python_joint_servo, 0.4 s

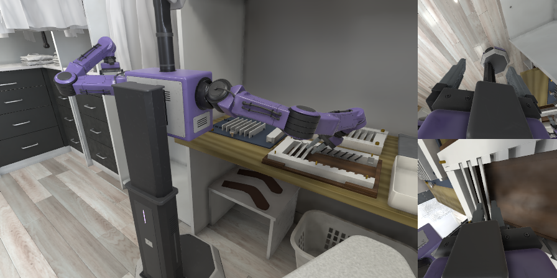R joints 139 101 34 80 -24 -111 20, 376 -528 64, 3 62 -79, -3 -79 -62, 19. L joints 89 141 122 125 -5 -154 104, 147 535 290, 0 0 -100, 77 -64 0, 94. Torso joints 805. Base. Camera -644 -688 528, 75 53 -40, 57 -82 -2
right.servo_j([2.426, 1.765, 0.589, 1.390, -0.419, -1.945, 0.341])
right.gripper.move(0.019)
left.servo_j([1.557, 2.464, 2.125, 2.179, -0.089, -2.687, 1.814])
left.gripper.move(0.094)
torso.move(0.805)
base.move(0.000, 0.000, 0.000)

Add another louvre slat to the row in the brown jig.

right.servo_j([2.404, 1.739, 0.688, 1.641, -0.559, -1.851, 0.566])
left.servo_j([1.558, 2.463, 2.125, 2.178, -0.090, -2.687, 1.814])
